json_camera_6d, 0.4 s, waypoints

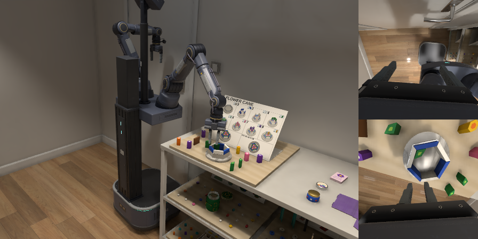R 187 123 1521, -9 97 21, 95 14 -27, 29. L -188 -482 2263, -4 93 37, 66 30 -69, 110. Base. Camera 776, 4 -93 -36
{"right": {"position": [0.187, 0.123, 1.521], "rotation": [0.288, -0.176, 0.941, 0.954, 0.141, -0.265], "gripper": 0.029}, "left": {"position": [-0.188, -0.482, 2.263], "rotation": [0.752, -0.213, 0.623, 0.657, 0.300, -0.691], "gripper": 0.110}, "base": [0.000, 0.000, 0.000]}

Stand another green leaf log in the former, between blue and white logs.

{"right": {"position": [0.188, 0.122, 1.522], "rotation": [0.287, -0.172, 0.942, 0.953, 0.145, -0.264], "gripper": 0.029}, "left": {"position": [-0.186, -0.482, 2.265], "rotation": [0.752, -0.210, 0.624, 0.658, 0.301, -0.691], "gripper": 0.110}, "base": [0.062, -0.013, 0.112]}
